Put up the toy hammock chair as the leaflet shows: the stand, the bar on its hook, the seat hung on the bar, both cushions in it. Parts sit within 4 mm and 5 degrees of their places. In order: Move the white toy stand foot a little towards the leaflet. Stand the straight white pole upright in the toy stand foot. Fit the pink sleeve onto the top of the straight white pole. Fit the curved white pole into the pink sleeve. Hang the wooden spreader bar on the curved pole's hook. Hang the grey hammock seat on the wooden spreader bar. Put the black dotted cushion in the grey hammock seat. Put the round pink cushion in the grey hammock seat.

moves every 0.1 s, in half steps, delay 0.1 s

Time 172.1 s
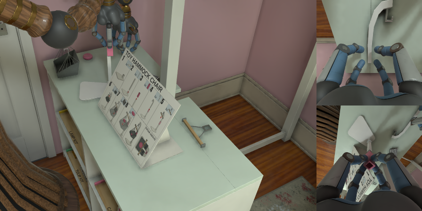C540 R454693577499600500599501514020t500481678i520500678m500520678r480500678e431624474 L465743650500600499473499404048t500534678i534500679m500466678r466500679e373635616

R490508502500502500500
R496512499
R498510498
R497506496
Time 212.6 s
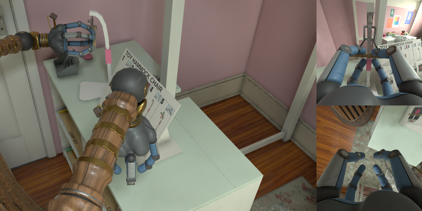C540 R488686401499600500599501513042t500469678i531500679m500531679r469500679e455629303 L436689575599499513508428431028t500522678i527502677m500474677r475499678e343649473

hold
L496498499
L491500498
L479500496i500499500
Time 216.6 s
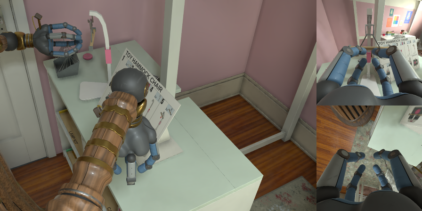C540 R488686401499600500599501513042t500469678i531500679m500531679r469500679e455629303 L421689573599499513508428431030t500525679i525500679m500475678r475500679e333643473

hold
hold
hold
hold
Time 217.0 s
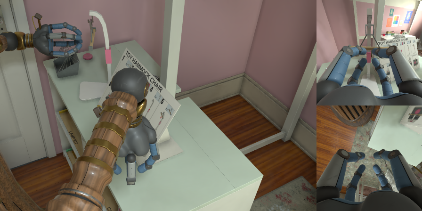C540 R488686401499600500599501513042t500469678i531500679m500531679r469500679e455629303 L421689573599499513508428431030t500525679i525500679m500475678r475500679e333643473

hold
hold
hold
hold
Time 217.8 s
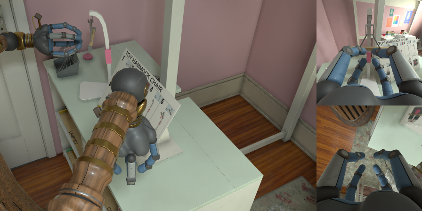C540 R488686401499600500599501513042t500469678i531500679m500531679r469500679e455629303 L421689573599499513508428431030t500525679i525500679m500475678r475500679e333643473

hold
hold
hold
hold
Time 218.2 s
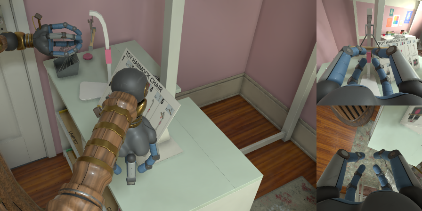C540 R488686401499600500599501513042t500469678i531500679m500531679r469500679e455629303 L421689573599499513508428431030t500525679i525500679m500475678r475500679e333643473

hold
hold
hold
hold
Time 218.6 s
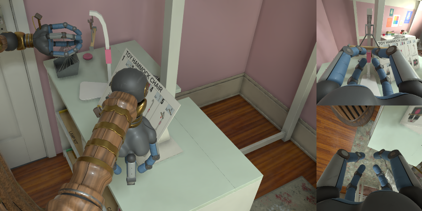C540 R488686401499600500599501513042t500469678i531500679m500531679r469500679e455629303 L421689573599499513508428431030t500525679i525500679m500475678r475500679e333643473

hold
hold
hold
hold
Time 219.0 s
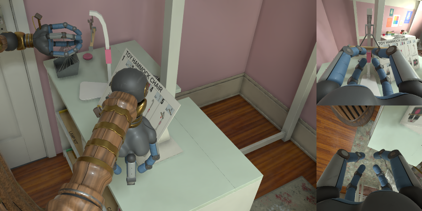C540 R488686401499600500599501513042t500469678i531500679m500531679r469500679e455629303 L421689573599499513508428431030t500525679i525500679m500475678r475500679e333643473

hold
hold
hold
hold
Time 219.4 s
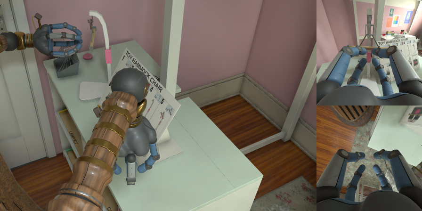C540 R488686401499600500599501513042t500469678i531500679m500531679r469500679e455629303 L421689573599499513508428431030t500525679i525500679m500475678r475500679e333643473

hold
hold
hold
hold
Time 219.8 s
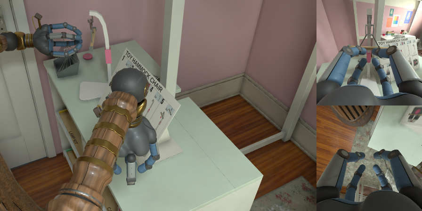C540 R488686401499600500599501513042t500469678i531500679m500531679r469500679e455629303 L421689573599499513508428431030t500525679i525500679m500475678r475500679e333643473

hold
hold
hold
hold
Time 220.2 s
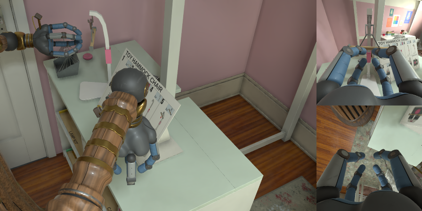C540 R488686401499600500599501513042t500469678i531500679m500531679r469500679e455629303 L421689573599499513508428431030t500525679i525500679m500475678r475500679e333643473

Lt500503500i503500500m500503500r497500500
Lm500506498
Lm500506497
Li503500500m500506497r496500501
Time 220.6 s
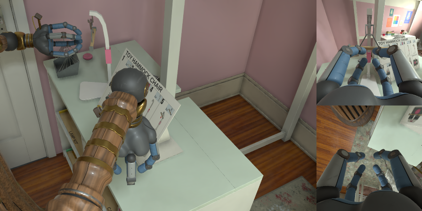C540 R488686401499600500599501513042t500469678i531500679m500531679r469500679e455629303 L421689573599499513508428431029t500527679i527500679m500479678r473500679e333643473

Li503500500m500506497r496500501
Li503500500m500506497r496500501
Li504500501m500506497r496500501
Li504500501m500506497r496500501
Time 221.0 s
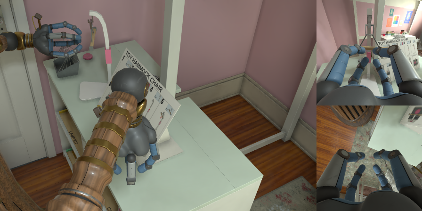C540 R488686401499600500599501513042t500469678i531500679m500531679r469500679e455629303 L421689573599499513508428431021t500527679i531500679m500487673r468500680e333643473

Li504500501m500506497r496500501
Li504500500m500506496r496500500
Li504500500m500506496r496500500
Li504500500m500506496r496500500
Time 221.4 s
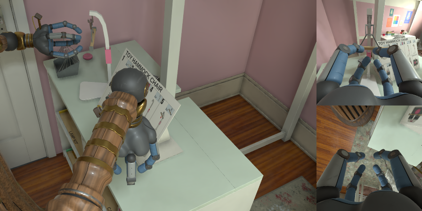C540 R488686401499600500599501513042t500469678i531500679m500531679r469500679e455629303 L421689573599499513508428431015t500527679i535500680m500493670r465500680e333643473

L496500501i505500501m500506496r495500501
L489508504494498501500i505500501m500506496r495500501
L475518509489494504500i505500501m500505496r495500501
L454532517479488508500i505500501m500505496r495500501
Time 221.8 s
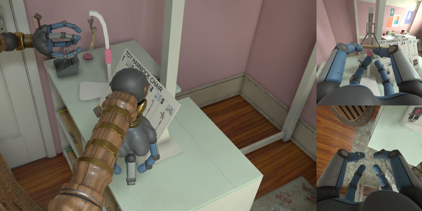C540 R488686401499600500599501513042t500469678i531500679m500531679r469500679e455629303 L419691574599501515511426434007t500527679i541500681m500500665r458500681e333643473

L438546525472482512500i505500501m500505496r495500501
L425558531466478515500i505500501m500505496r495500501
L419564534462476516500i504500500m500505495r496500500e469474508
L420566536462474516500i504500500m500505495r496500500e466472515
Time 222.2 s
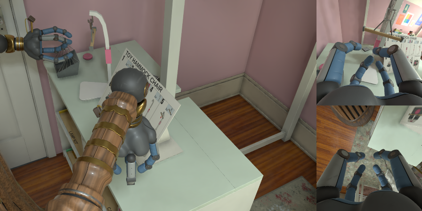C540 R488686401499600500599501513042t500469678i531500679m500531679r469500679e455629303 L403704581595516527527414457002t500527679i546500682m500506660r453500682e327639474

L422566540463474518500i504500500m500505495r496500500e469474520
L429566541463476518500i505500500m500505495r495500500e473476528
L431568544463474518500i505500500m500505495r495500500e473476538
L437570551463474518500i505500500m500505495r495500500
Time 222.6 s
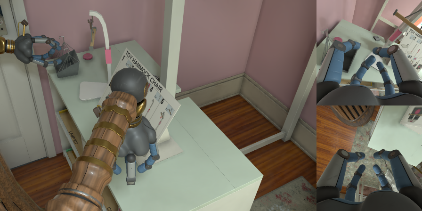C540 R488686401499600500599501513042t500469678i531500679m500531679r469500679e455629303 L387720591586536537543410490000t500528679i551500682m500512654r448500682e321634481

L444570556463474520500i505500500m500504495r495500500
L454568558465474519500i505500500m500504495r495500500
L462560554469476516500i505500500m500504495r495500500
L475544540478482513500i505500500m500504495r495500500
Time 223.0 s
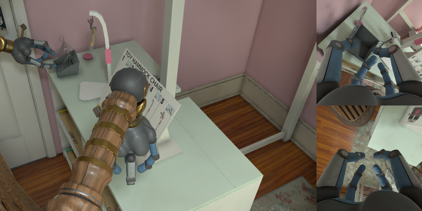C540 R488686401499600500599501513042t500469678i531500679m500531679r469500679e455629303 L377733602575554539551416518000t500528679i557500682m500516649r443500682e319630492

L485526525487488509500i505500500m500504495r495500500
L492512512493494505500i505500500m500504495r495500500
L498502500i505500500m500504495r495500500
Li505500500m500504495r495500500
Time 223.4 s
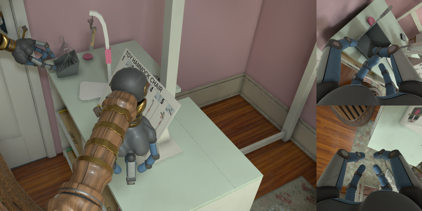C540 R488686401499600500599501513042t500469678i531500679m500531679r469500679e455629303 L374739607569561538554421530000t500528679i563500682m500522642r436500682e319628502

Li505500500m500504495r495500500
Li505500500m500503495r495500500
Li505500500m500503495r496500500
Li504500499m500502496r496500499
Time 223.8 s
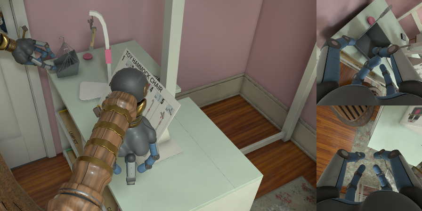C540 R488686401499600500599501513042t500469678i531500679m500531679r469500679e455629303 L374739607569562538554421530000t500528679i569500682m500526636r431500682e319628502

L502498498i504500499m500501497r496500499
Li504500499m500501497r496500499
Li505500499r495500499
Li505500499m500500497r495500499
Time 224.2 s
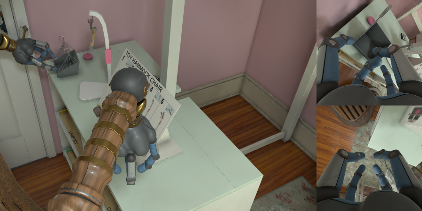C540 R488686401499600500599501513042t500469678i531500679m500531679r469500679e455629303 L374739607569562538554421530000t500528679i573500681m500527633r427500681e319628501

Li505500499r495500499
L504504499i510500499m500500496r491500499
L513512504i508500499m500500496r492500499
L524522509m500500495
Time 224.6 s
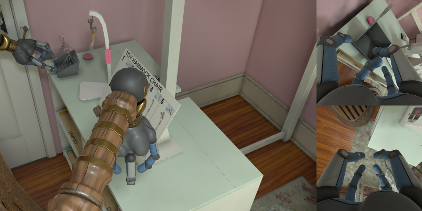C540 R488686401499600500599501513042t500469678i531500679m500531679r469500679e455629303 L376740607569561538554421530000t500528679i583500680m500527628r418500680e321629502

L531528514m500500495
L534530516m500500496
L531528514m500500496
L527524515m500500496
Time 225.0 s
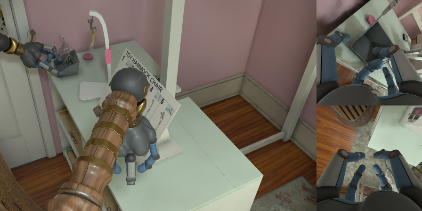C540 R488686401499600500599501513042t500469678i531500679m500531679r469500679e455629303 L383747611569561538554421530000t500528679i584500679m500527623r415500679e328634507

L525522513m500500496
L523520512m500500496
L518516509m500499496
L511508506m500499496
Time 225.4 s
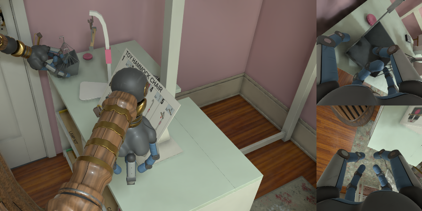C540 R488686401499600500599501513042t500469678i531500679m500531679r469500679e455629303 L388751614569561538554421530000t500528679i584500679m500527619r415500679e333637511

Lm500499496
hold
hold
Lm500500499
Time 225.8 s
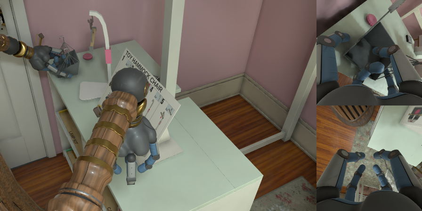C540 R488686401499600500599501513042t500469678i531500679m500531679r469500679e455629303 L389752614569562538554421530000t500528679i584500679m500526614r415500679e334637512

hold
L498498500
hold
L498498498
hold
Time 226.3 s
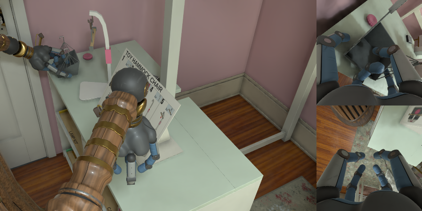C540 R488686401499600500599501513042t500469678i531500679m500531679r469500679e455629303 L389752615569562538554421530000t500528679i584500679m500526613r415500679e334637512

hold
Lt500492501i487500501r513500501
Li486500501r514500501
Lt500492500i486500500r514500500
Lt500493499i487500499r512500499
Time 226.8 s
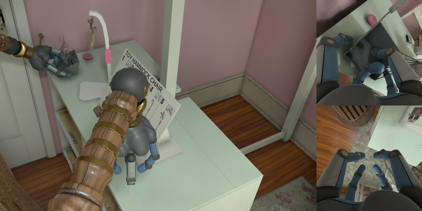C540 R488686401499600500599501513042t500469678i531500679m500531679r469500679e455629303 L389752615569562538554421530000t500520680i572500680m500526613r428500680e334637512

Lr510500499
Li491500499r510500499
Li487500499r514501499
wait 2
L498488498i486501499e487490498
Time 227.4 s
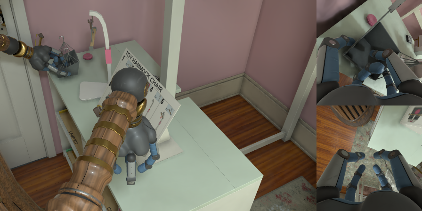C540 R488686401499600500599501513042t500469678i531500679m500531679r469500679e455629303 L389752615569562538554421530000t500515679i568500680m500526613r432500680e334637512

L498478498e477484496
L498464498e469480490
L497456496e465476487
L497460496e470478492
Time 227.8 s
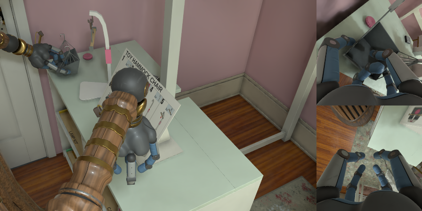C540 R488686401499600500599501513042t500469678i531500679m500531679r469500679e455629303 L389748615569562538554421530000t500515679i567500680m500526613r432500680e330635511

L498472498e481484496
L500486498e491492498
Le500498498
hold
